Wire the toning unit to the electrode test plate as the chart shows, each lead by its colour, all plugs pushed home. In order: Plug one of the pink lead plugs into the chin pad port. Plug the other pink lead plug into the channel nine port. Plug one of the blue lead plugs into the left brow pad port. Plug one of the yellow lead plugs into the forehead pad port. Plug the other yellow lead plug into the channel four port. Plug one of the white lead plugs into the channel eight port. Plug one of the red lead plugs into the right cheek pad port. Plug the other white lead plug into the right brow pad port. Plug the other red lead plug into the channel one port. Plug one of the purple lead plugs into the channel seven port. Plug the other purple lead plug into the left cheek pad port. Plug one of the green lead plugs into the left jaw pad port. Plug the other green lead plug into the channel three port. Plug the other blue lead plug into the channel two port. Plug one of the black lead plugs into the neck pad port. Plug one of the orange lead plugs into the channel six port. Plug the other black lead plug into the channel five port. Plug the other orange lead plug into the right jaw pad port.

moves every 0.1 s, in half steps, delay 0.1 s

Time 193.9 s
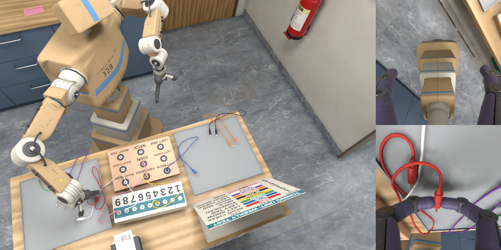C561 R394820331498594535400500493006t500488629i500510629e368721342 L478781455500600500473500404126t500575646i500426647e473699508

R494428502529578507500i500482489
R495428503534582508500t500512492i500481487
R501430504538578513500i500481488
R508432504541574518500e533496495
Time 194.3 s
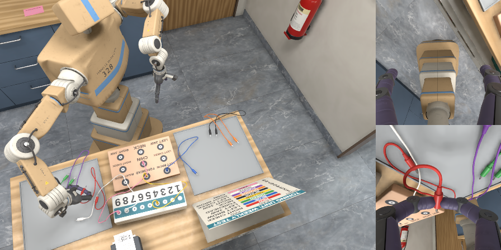C561 R394805330519585550413490549005t500488629i500510629e365716344 L478781455500600500473500404126t500575646i500426647e473699508

R519440504545572520500e540492495
R531446503547570524500
R544458501551568528500
R555474499555564531500
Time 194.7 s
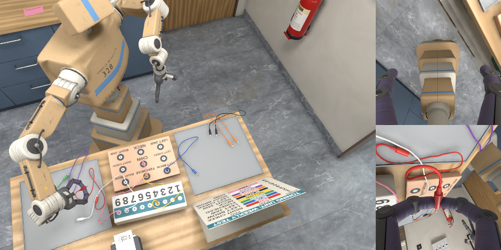C561 R400792330536570561453457577005t500488629i500510629e372714343 L478781455500600500473500404126t500575646i500426647e473699508

R562488502556560532500
R562496506555560535500
R561498519555558538500
R556498532556554540500
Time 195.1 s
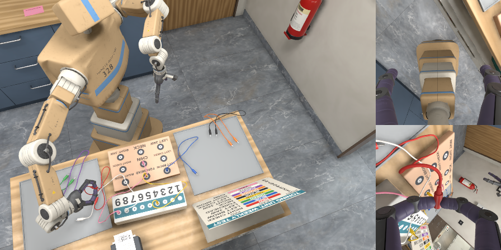C561 R414790330549554568502421561005t500488629i500510629e377721341 L478781455500600500473500404126t500575646i500426647e473699508

R547498545558552543500
R540498552555548542500
R527498547544536533500
R515498540534526525500
